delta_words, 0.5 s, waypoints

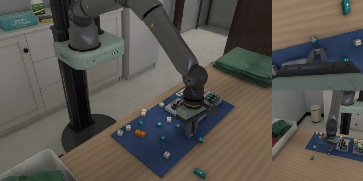R 212 577 568, 8 99 -11, -81 0 -58, 16. Base. Camera 596, 1 57 82, 100 -2 0

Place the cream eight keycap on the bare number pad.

R left 1 up 28 away 6 tipaway 0 close 9 B500501500
